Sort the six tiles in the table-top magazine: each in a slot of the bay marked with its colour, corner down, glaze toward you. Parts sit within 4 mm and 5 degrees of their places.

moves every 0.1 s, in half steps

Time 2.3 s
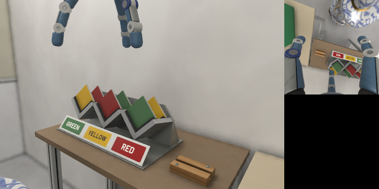C513 R484499344500600499437500578142t500418647i571541647m429541647e415445302

hold
B503503500
B510510500
B519519500
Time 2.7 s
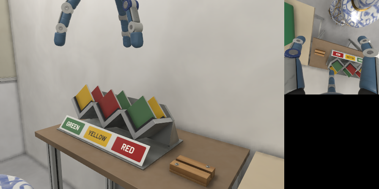C513 R484499347500600500437500578142t500418647i571541647m429541647e415445305

B527528499
B535535499
B540540500
B543544500
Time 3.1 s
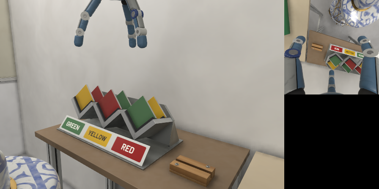C513 R487499369500600500437500578142t500418647i571541647m429541647e417445324

B544545499
B543544499
B539539499
B533533499
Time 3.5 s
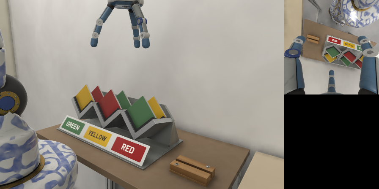C513 R489499394500600499438500578142t500418647i571541647m429541647e420445350

B525525500
B516516500
B507507500
hold
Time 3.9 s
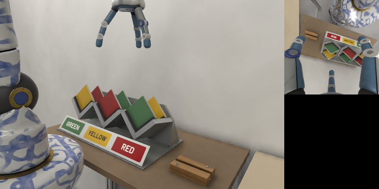C513 R490499402500600499438500578142t500418647i571541647m429541647e421445360

hold
hold
hold
hold
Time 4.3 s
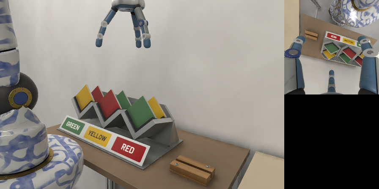C513 R490499401500600499438500578142t500418647i571541647m429541647e421445360

R504502512499506498500t500503500i497499500m503499500
R511506527498514497500t500509500i493496500m507496500
R516510541497522492500t500512500i490494500m510494500
R517514545494528489500t500510500i491494500m509494500
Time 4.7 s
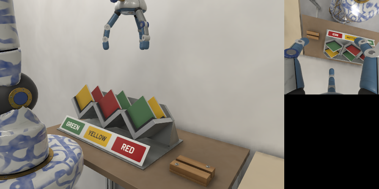C513 R493500408503600497448504585126t500429647i562536647m438536647e423445363

R517518545496534488500t500507500i491495500m509495500
R517522545496536488500t500505500i491495500m509495500
R516522541496534488500t500505500i491495500m509495500
R515522539493534488500t500506500i491495500m509495500
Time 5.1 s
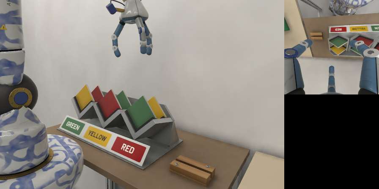C513 R497505417511599491472512595104t500437647i551529647m449529647e427445369

R515522536493536488500t500507500i491495500m509495500
R515524536496536488500t500508500i491495500m509495500
R513526533496536488500t500508500i490494500m510494500
R512528531496534488500t500508500i496498500m504498500
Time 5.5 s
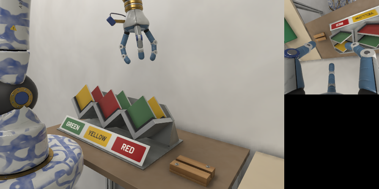C513 R499509423515597484496517598084t500445647i541524647m459524647e431446377

R512530531495534486500t500508500i496497500m504497500
R513530530493534488500t500508500i497498500m503498500
R513532530494536489500t500502499i495497499m505497499
R510536530496536488500t500514497i480489494m520489494
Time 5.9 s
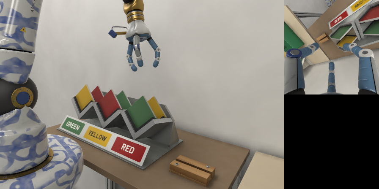C513 R502517430518595473527521594068t500454646i535520646m465520646e436447385

R509542528495536486500t500504500i500500499m500500499
R508544524493534488500i505503501m495503501
R509548521494532489500
R505546514497528490500
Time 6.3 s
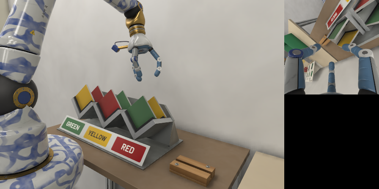C513 R504525435519592465549522585065t500459647i535520646m465520646e441451395

R500542507497524492500
R498534501498518494500
R499518498
hold
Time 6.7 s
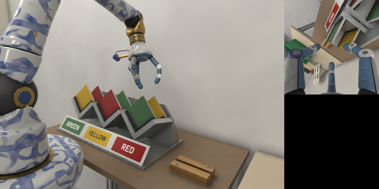C513 R504532435519590461560521577067t500458647i536521646m464521646e442453399

R500500500500500500500
hold
R500502500t500503500i498499500m502499500
R501516494t500509500i493496500m507496500
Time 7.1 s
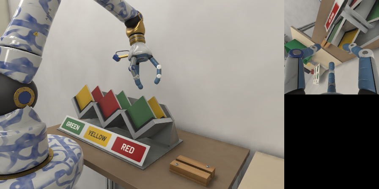C513 R504533435519590461560521577064t500460647i535520646m465520646e442453399

R503536488500500503500t500512500i490494500m510494500
R502556483t500504499i495497499m505497499
R499566483t500515495i481489493m519489493
R495566486t500503500i497498500m503498500
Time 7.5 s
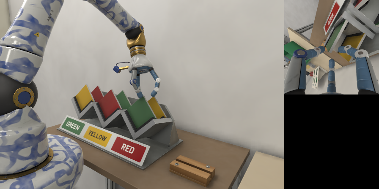C513 R504545432517590461560522577032t500475644i520512643m480512643e444454401

R491560489t500507499i492495498m508495498
R492544493t500495502i506503503m494503503
R495530494
R498514497i505503502m495503502
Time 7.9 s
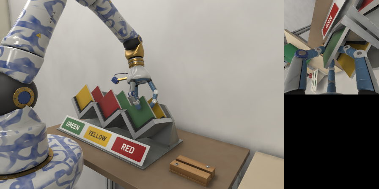C513 R503554430517590461560522577040t500472646i524514646m476514646e445455403

hold
hold
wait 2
Rt500504500i496498500m504498500
R500500500
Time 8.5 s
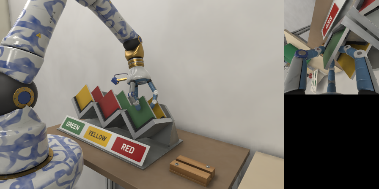C513 R503554430517590461560522577040t500472646i524514646m476514646e445455403

Rt500504500i496498500m504498500
Rt500504500i496498500m504498500
Rt500504500i496498500m504498500
Rt500504500i496498500m504498500
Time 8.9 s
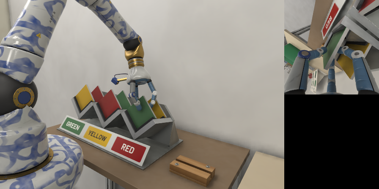C513 R503554430517590461560522577029t500477646i519511646m481511646e445455403

Rt500504500i496498500m504498500
Rt500504500i496498500m504498500
Rt500504500i496498500m504498500
Rt500504500i496497500m504497500
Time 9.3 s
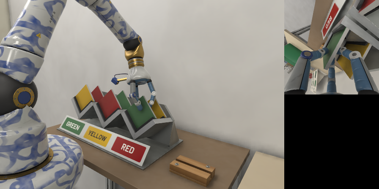C513 R503554430517590461560522577018t500482646i514508647m486508647e445455403

Rt500499500i496497500m504497500
Ri496497500m504497500
Ri496498500m504498500
Ri495497500m505498500
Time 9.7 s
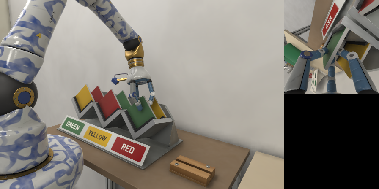C513 R503554430517590461560522577012t500481646i510506647m490506647e445455403

Ri495497500m505497500
Ri495497499m503498499
Rt500506498i492495495m508495495
Rt500519490i478487482m522487482
Rt500529482i467480467m533480467
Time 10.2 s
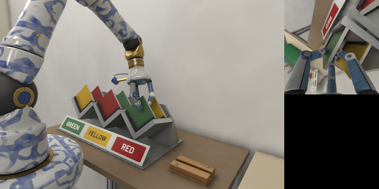C513 R503554430517590461560522577006t500482646i506504646m494504646e445455403

Rt500531479i465479462m535479463
R501488502
R504468505m534480464
R510444507
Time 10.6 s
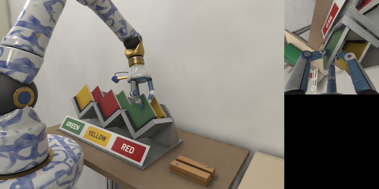C513 R503551431517590461560522577002t500484645i505503645m495503645e445455402

R519420508
R533408500504502505500
R552412483509504511500
R573428464512504516500
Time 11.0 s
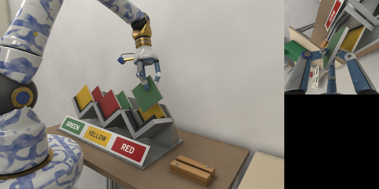C513 R510534430513592464560521577002t500484645i505503645m495503645e446453398

R585450447513504517500
R588478437515506519500
R590500433516506521500
R586520431517506519500
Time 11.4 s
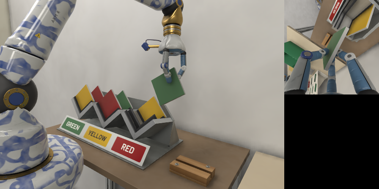C513 R528528418498597474560522577002t500484645i505503645m495503645e458457396

R580536431517506519500
R572552432517506519500
R564568438517506519500
R551580445516504518500
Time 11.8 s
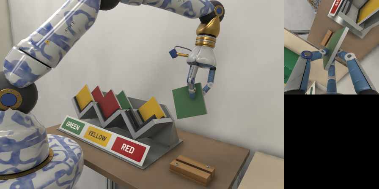C513 R543539404481597487561521577002t500484645i505503645m495503645e477468392

R542590453517504515500
R528592464513504513500
R515588473508504507500
R506572485504502502500
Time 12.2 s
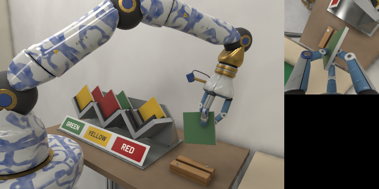C513 R550558396472596497561520577002t500484645i505503645m495503645e489479387

R501552492
R499530496500500500500
R499512498
hold
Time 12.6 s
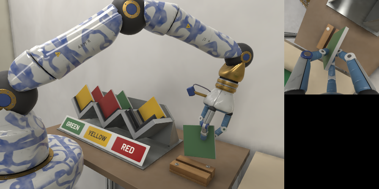C513 R550566395471596498561520577002t500484645i505503645m495503645e491481387

hold
hold
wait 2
R496500498
R494504495
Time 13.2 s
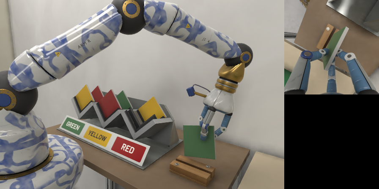C513 R549567395471596498561520577002t500484645i505503645m495503645e491481387

R494504495
R494504495503500500500
R494504495
R494504492
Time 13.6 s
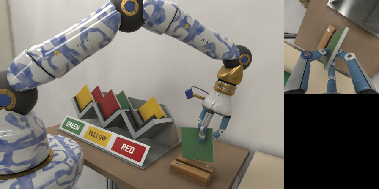C513 R548568394471596499561519577002t500484645i505503645m495503645e490480386

R492504493
R494504495501502502500
R495506496
R498508497
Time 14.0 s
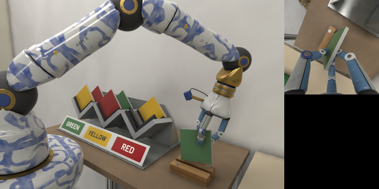C513 R547569393471596500561519577002t500484645i505503645m495503645e490479385

R499508498
R500508500502500499500
R501506502503500498500
R502504503506500498500
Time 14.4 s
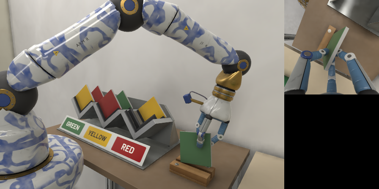C513 R547571393471596501561518577002t500484645i505503645m495503645e490479385

R500504500510500497500
R498504494513500497500
R495504491513502497500
R495504491513502500500e497494487
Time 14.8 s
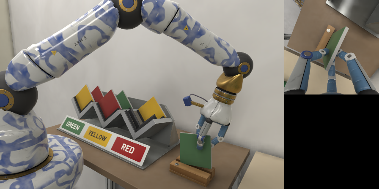C513 R546573392473596509562510578002t500485645i505503645m495504645e490478382

R498504491513502500500
R498506491513500500500
R497506492513500500500
R497506492511500501500
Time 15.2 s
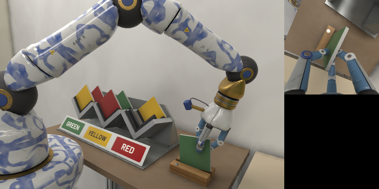C513 R546574391473595518562504578002t500485645i505504645m495503645e490478379

R498508494510500503500
R498510494510500503500
R499508496508500504500
R499508496506500505500
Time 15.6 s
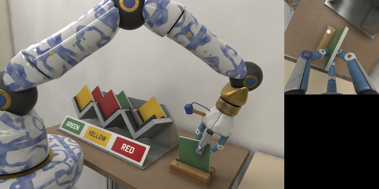C513 R545576390471593523562500578002t500485645i505504645m495504645e492480375

R499510496506500505500
R500510497506500505500
R500504497505500504500
hold
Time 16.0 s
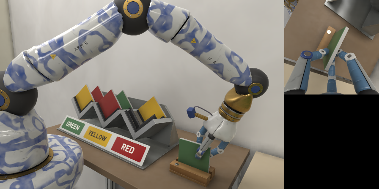C513 R545578389468590528563498578002t500485645i505504645m495504645e494482373

hold
hold
hold
R500500500t500523486i472483474m528483475
R501500502t500508496i489493493m511494493
